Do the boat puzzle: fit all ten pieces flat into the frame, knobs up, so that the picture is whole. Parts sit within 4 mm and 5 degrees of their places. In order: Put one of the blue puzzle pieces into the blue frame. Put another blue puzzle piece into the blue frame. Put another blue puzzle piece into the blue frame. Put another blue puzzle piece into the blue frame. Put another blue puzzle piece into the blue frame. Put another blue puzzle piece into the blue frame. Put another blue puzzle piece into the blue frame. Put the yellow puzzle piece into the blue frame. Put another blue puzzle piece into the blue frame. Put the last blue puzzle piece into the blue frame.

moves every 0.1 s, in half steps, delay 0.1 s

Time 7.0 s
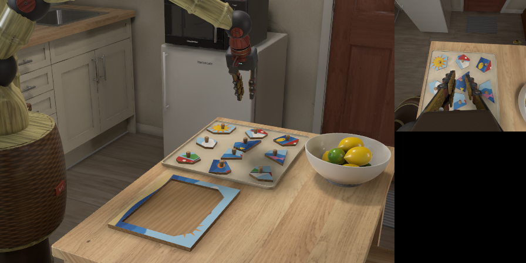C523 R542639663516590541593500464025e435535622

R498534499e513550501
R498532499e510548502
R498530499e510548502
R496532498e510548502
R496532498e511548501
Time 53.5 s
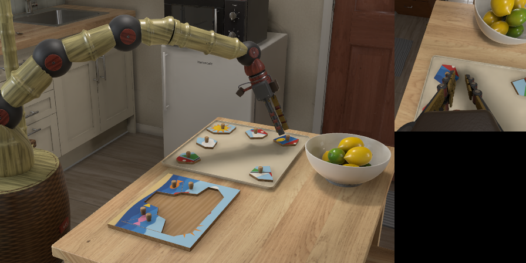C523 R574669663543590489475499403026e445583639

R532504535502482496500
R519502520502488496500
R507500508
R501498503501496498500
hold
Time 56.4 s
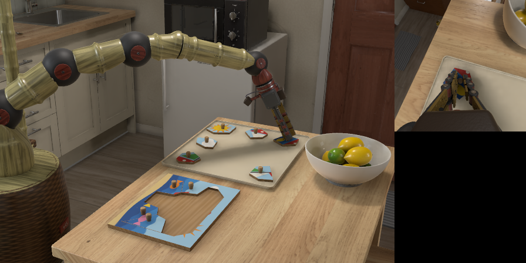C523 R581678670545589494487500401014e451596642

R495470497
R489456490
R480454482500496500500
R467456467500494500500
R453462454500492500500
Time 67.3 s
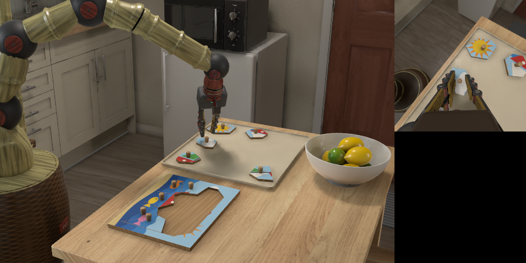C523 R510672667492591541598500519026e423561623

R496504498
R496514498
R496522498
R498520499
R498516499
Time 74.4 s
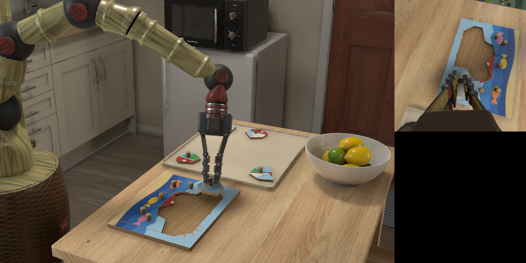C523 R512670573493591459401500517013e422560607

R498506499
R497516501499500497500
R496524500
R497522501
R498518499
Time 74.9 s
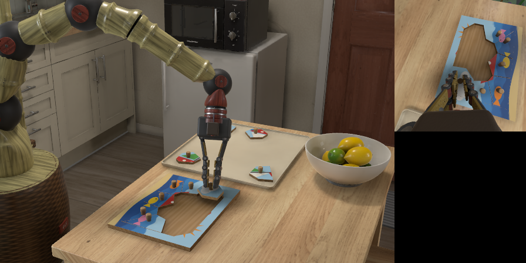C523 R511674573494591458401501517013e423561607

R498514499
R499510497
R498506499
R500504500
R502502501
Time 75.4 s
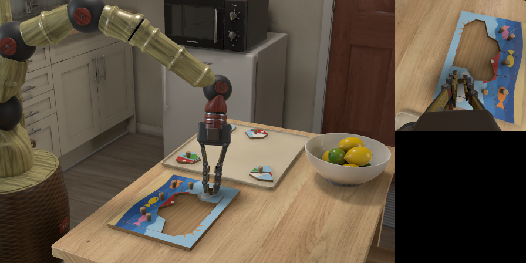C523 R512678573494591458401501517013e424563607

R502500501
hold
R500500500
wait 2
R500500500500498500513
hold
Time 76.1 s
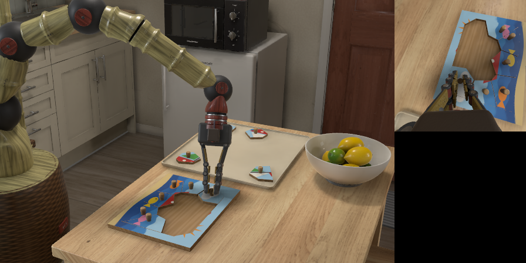C523 R512679573494591458401501517013e425563607

hold
hold
hold
hold
hold
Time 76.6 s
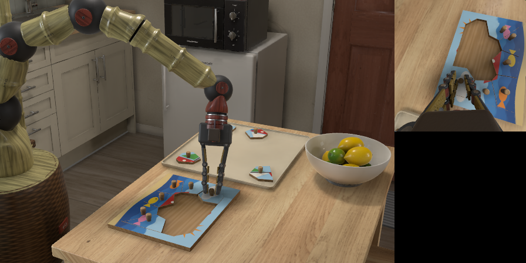C523 R512679573494591458401501516025e425563607

hold
hold
hold
R496488500
R497474501
R502458501500492500500
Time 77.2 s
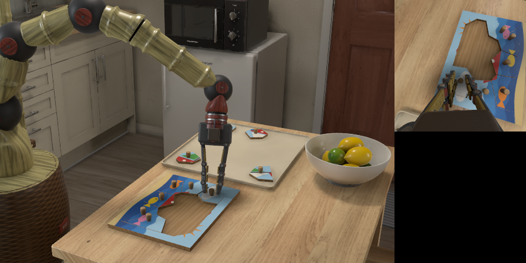C523 R512678573494591458401501516026e425563607

R505452504500482500500
R511454510500470500500
R517462517500464500500
R525478523500460500500
R527490526500460500500
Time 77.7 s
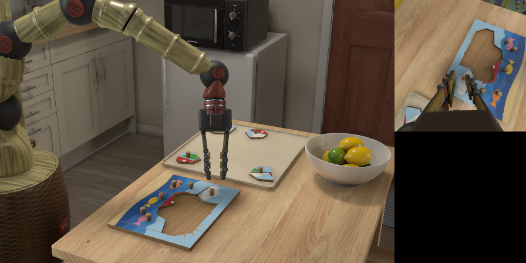C523 R515668576503590457400501495026e420558609

R531496528500458500500
R533496529500458500500
R532496531500458500500
R534498531501460498500
R534498531501460498500
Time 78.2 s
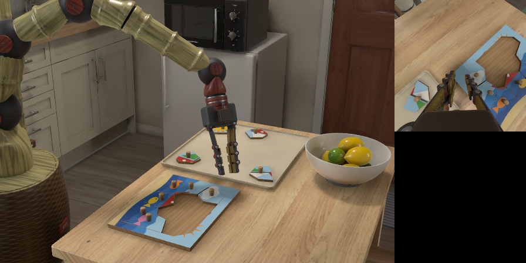C523 R524668584517590461409500459026e418556611

R534498531501460498500
R532496531500458500500
R532496531500458500500
R534496531501460498500
R534496531501460498500
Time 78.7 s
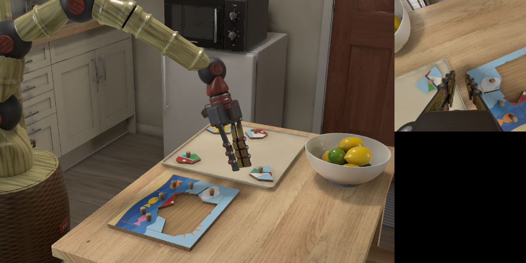C523 R533668592530590469429499430026e419556612

R534494531501458498500
R532496531501458498500
R532498531503460499500
R532498531501460498500
R532498531501458498500
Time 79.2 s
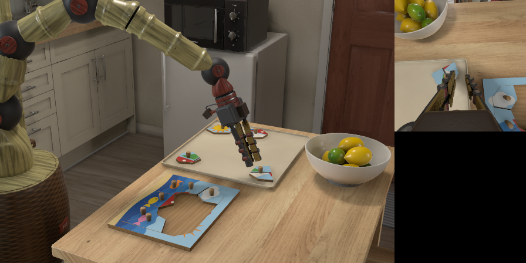C523 R542668600539590482457500410026e421557612

R528506529500458500500
R527508524501458498500
R521510521501460498500
R511508514501466498500
R506504510501476498500
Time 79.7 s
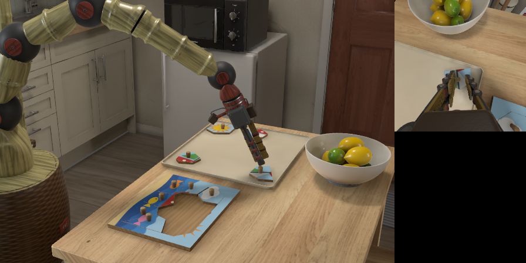C523 R549670607543590496492500400026e425559610

R503502504502486501500
R500498500502494501500
hold
hold
hold
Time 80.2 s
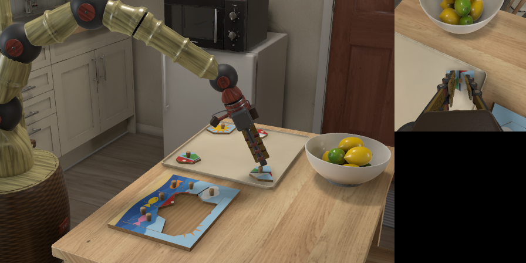C523 R550671607543590500501500400026e426560609

hold
R498506499
R498516499
R498524499
R498522499
R496518498
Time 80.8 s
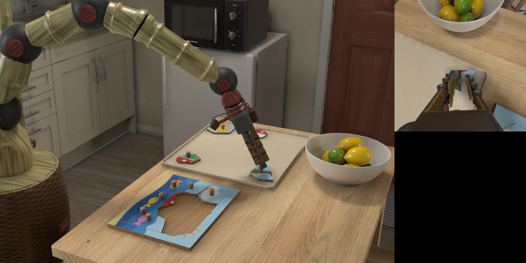C523 R550674607543590500500500400026e427562609

R496512498499500497474
R496506498
hold
R498498499
hold
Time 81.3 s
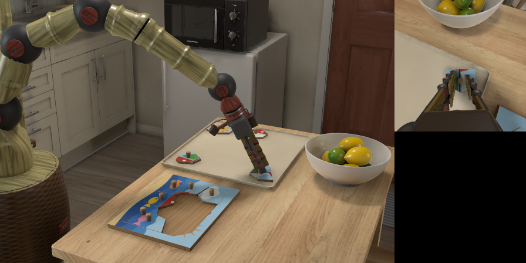C523 R550678607544590500500500400022e428563609

hold
hold
hold
R498484499
R496470498
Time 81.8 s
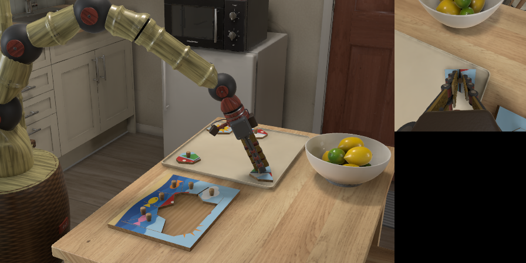C523 R550678607544590500500500400013e428563609

R493456492500502500500
R483454483502506501500
R472456469502512501500
R460462454500516500500
R445476439500516500500
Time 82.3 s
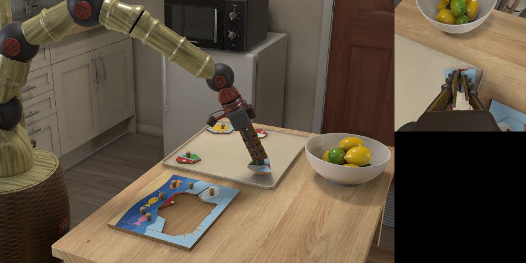C523 R548669605544590499496501400013e423558609

R437488428499516502500
R430498418499516502500
R428498418499516502500
R425498416500516500500
R425494416499516502500
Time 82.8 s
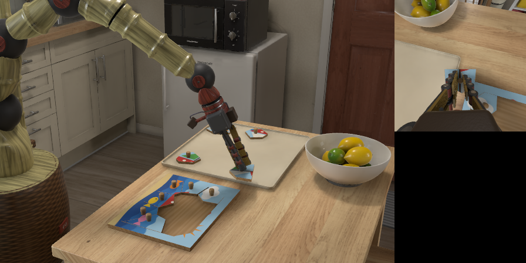C523 R532667587544590493483501402013e412551604

R425498416499516502500
R426498417499516502500
R427502419499516502500
R432506424499518502500
R441510433499518502500
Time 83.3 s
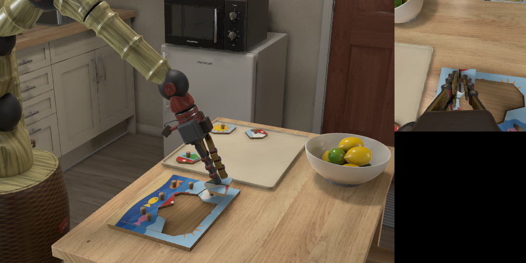C523 R513667567542590487470501405013e400545598

R453512445500516500500
R467508462498512499500
R478506476497510501500
R488502488
R494498495
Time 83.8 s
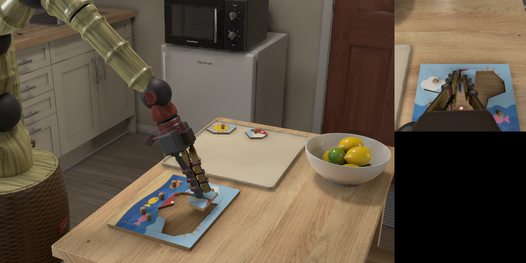C523 R503670554540590482458500409013e396544596

hold
hold
hold
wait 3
R499498502
hold
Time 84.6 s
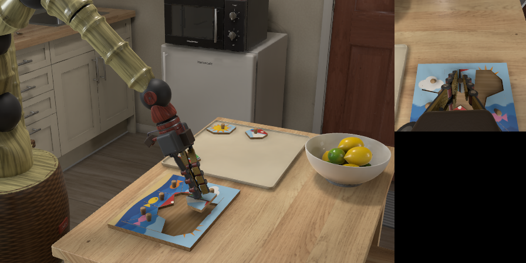C523 R502670554540590481457500410013e396545596

hold
R498496499
hold
R498498499
R498506499
R497516501
R497522501
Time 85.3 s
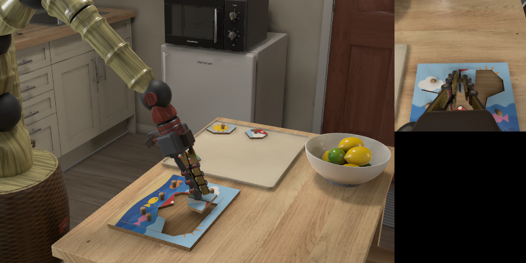C523 R502672554539590481457500410013e396545595

R497522501
R498518499
R498514499
R498510499
R498508499
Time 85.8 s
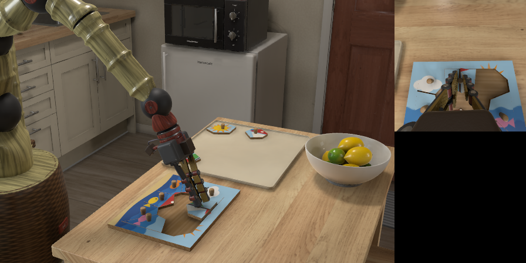C523 R502677554539590481457500410013e399547594

R500504500
R502502501
hold
R501500503
hold
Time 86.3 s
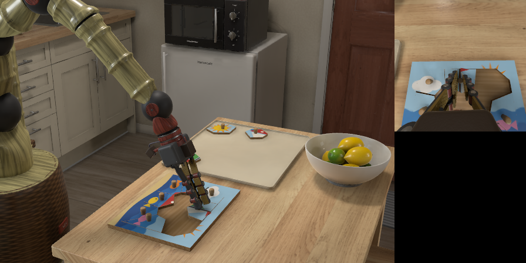C523 R503678554540590481457500410013e400548594

hold
hold
R498500499500498500513
hold
R498500499501500498500
hold
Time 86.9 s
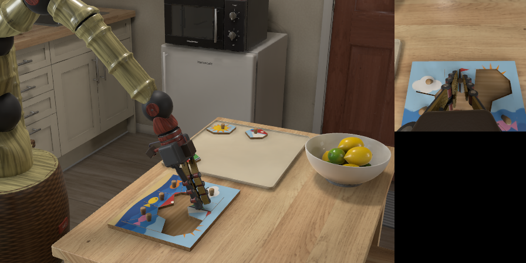C523 R503678554540590481458499409014e400548594

hold
hold
hold
hold
R498488499
R499474502
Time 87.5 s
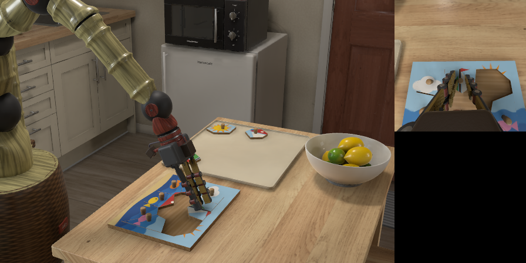C523 R503678554540590481458500409025e400548594

R500458509500492500500
R501454522500484500500
R505456542500476500500
R509464562500470500500
R513478581500466500500
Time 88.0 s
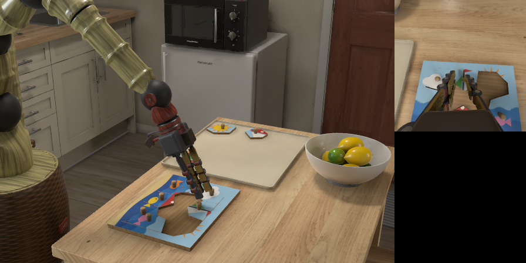C523 R503670559542590485466500406026e396544596

R514490597500464500500
R513498608502464501500
R513498612502464501500
R514496615502466501500
R516496616503466499500
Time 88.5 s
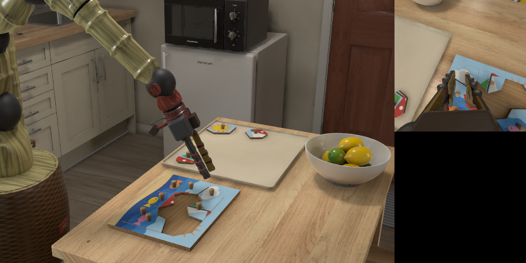C523 R508668583544590497496499400026e395543602

R516496616503464499500
R515498613503464499500
R515496613503464499500
R515496613503464499500
R515496613502464501500
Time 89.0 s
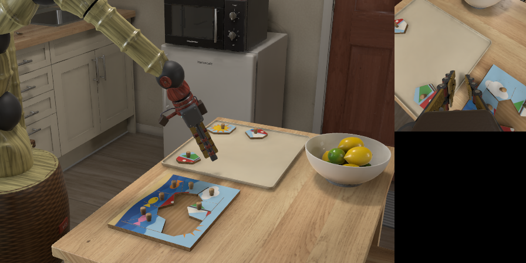C523 R512668612542590510526499403026e398544609

R515496613502466501500
R515496613503466499500
R514496615503464499500
R513496614503464499500
R515496613503464499500
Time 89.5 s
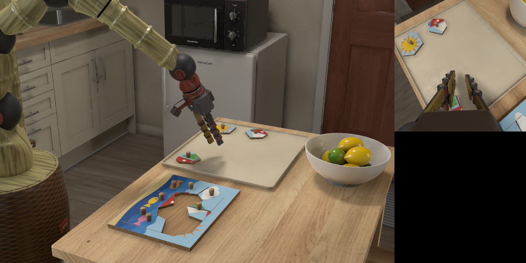C523 R517668641537590523553499415026e404547616

R515496613503466499500
R515496613503466499500
R515496613503466499500
R513496612502464501500
R515500609500464500500
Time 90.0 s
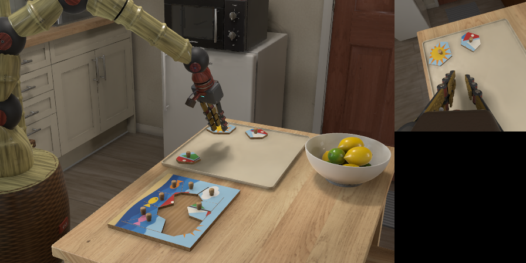C523 R521668666529590532574500433026e412553625

R513506603501464498500
R510510591503466499500
R507508574503466499500
R506506549503472499500
R503504530503480499500
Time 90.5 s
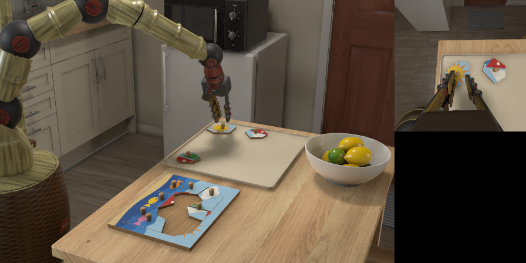C523 R525670694517590539592500461026e423562635

R500500513503488499500
hold
R498496499
hold
R498498499
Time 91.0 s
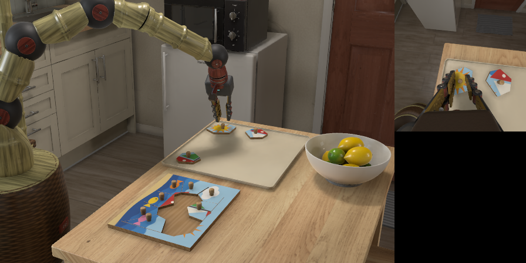C523 R526671698513590542596500471026e426565637

hold
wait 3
R497494496
hold
hold
R496496498
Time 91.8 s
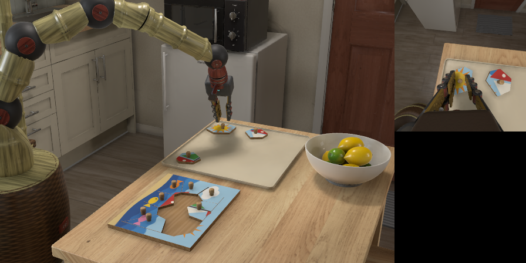C523 R526671698513590542595500470026e426565637

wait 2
R496506498
R496516498
R496522498
R498520499
R498516499
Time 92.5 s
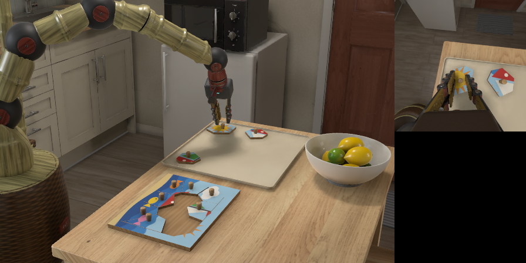C523 R525674698513590542595500470026e426566637

R498512499498500499474
R498504499
R496500498
hold
hold
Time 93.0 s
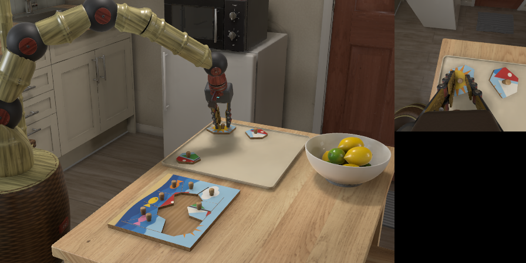C523 R525678698513590541596500470024e427568638

hold
R498496499
hold
hold
R498484499
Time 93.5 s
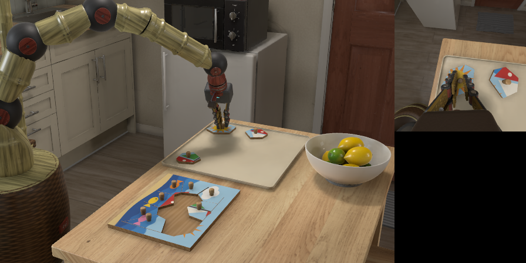C523 R525678698513590541596500470014e427568638

R497470496501502498500
R496456489501508498500
R493452481500518500500
R492452465500530500500
R488462450499538502500
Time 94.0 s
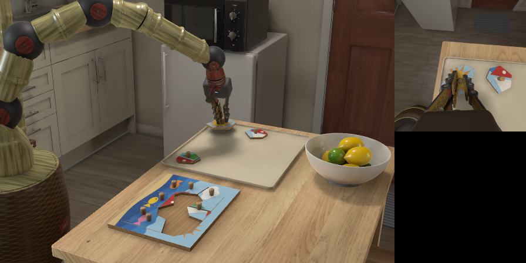C523 R525671696516590541594499465013e424563636

R483476432500540500500
R480490420499540502500
R478498410499542502500
R482496407499542502500
R480496407498542499500
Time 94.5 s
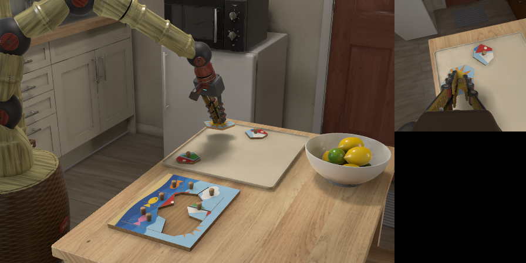C523 R521667680528590533576500435013e413554629

R478496406498542499500
R477496408497542501500
R478496406499542502500
R480498407499542502500
R480498407497542501500
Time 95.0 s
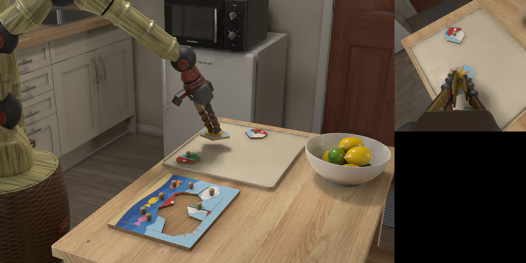C523 R516666656538590521548500412013e403547623

R480496407497542501500
R478496406498542499500
R481496405498542499500
R481496405497542501500
R481496405499542502500
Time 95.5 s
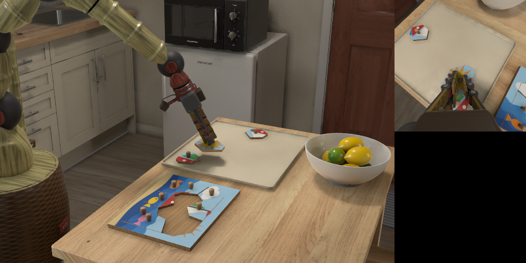C523 R511667633543590506514500401013e396543617

R480498407499542502500
R478498406497544501500
R480496407497544501500
R481494405498542499500
R481496405498542499500
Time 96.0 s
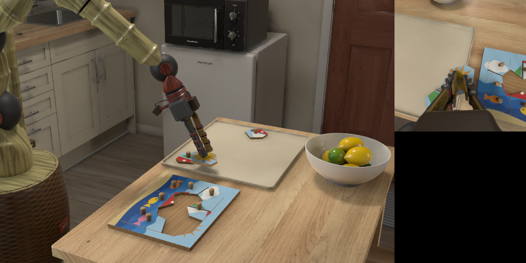C523 R506667610542590491477501403013e392542613

R479498404497542501500
R481496405497544501500
R481496405497542501500
R481496405498542499500
R482494403498542499500
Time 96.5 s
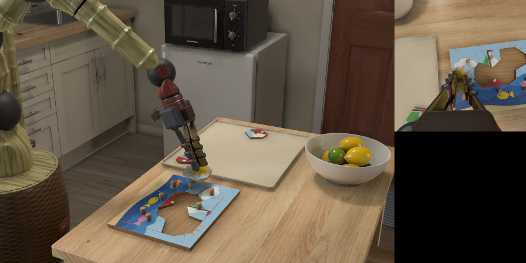C523 R501667589536590478447500415013e391543609

R481496405500544500500
R481498405499544502500
R481498405497542501500
R481496405497542501500
R481496405498542499500
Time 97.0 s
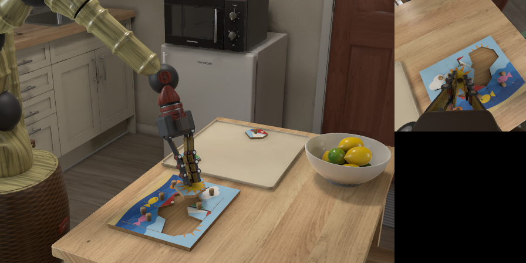C523 R496667563525591465418501443013e394545603

R480500407497542501500
R482506412497542501500
R485510424497542501500
R488510437498542499500
R492508456498534499500
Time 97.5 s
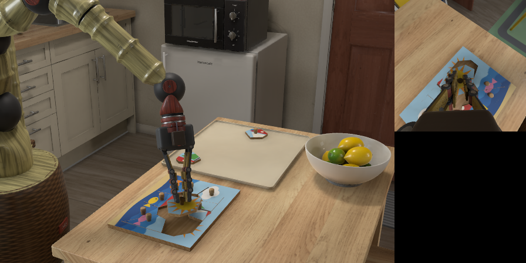C523 R491668541510590459403500476013e400549596

R493506472500526500500
R495500487500514500500
hold
R498496499
hold
